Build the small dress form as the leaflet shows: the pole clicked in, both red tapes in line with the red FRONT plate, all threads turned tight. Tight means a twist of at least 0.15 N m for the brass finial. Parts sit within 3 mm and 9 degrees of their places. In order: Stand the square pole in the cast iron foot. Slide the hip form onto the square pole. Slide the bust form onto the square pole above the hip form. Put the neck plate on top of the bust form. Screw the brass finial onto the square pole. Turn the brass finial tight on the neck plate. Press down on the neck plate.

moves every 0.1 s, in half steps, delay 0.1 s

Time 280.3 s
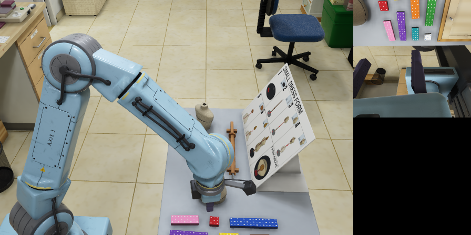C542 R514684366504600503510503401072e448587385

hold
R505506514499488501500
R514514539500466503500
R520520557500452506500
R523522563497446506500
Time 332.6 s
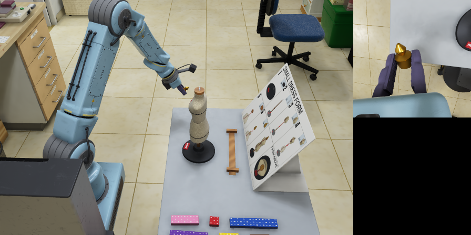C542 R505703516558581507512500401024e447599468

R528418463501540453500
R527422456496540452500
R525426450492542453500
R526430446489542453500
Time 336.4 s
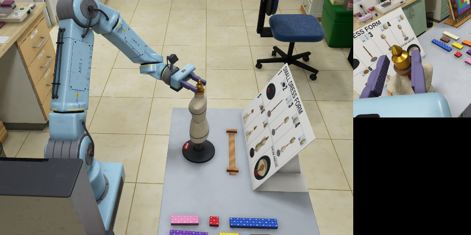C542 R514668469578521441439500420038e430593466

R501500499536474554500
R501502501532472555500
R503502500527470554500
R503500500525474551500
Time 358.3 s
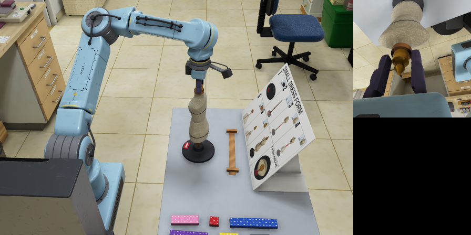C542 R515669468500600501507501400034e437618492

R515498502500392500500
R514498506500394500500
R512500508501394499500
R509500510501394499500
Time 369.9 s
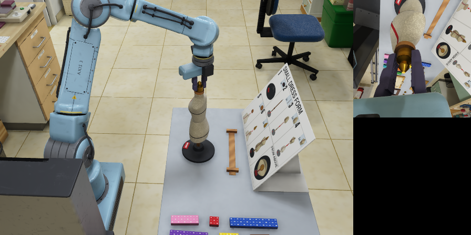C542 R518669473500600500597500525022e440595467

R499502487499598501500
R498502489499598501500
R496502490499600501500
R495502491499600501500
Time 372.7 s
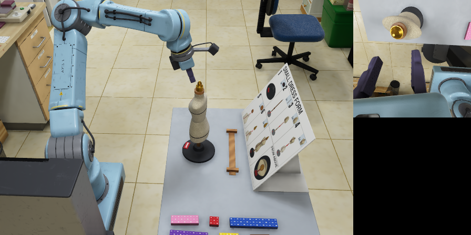C542 R507654464536593509523501403050e413611488

R474480486511466462500
R481484491510476472500
R489492497505488485500
hold
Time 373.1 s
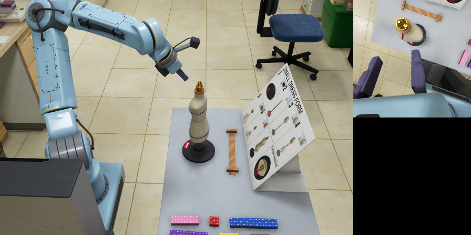C542 R502651462552582524541500409050e401606482

hold
hold
hold
hold
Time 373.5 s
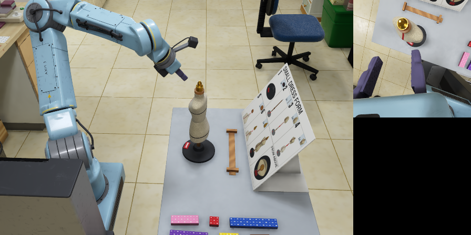C542 R503651462552582524541500409050e401607482

hold
hold
hold
hold
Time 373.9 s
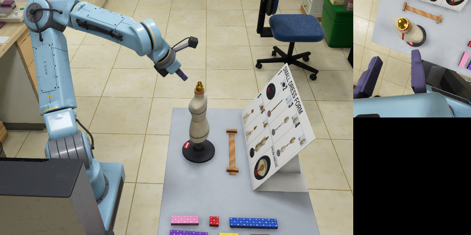C542 R503651462552582524541500409050e401607482

hold
hold
hold
hold
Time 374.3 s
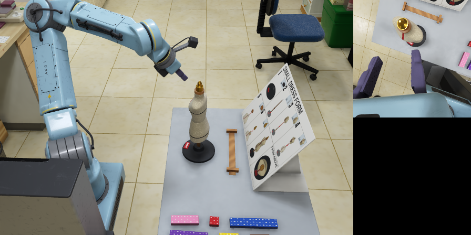C542 R503651462552582524541500409050e401607482

done
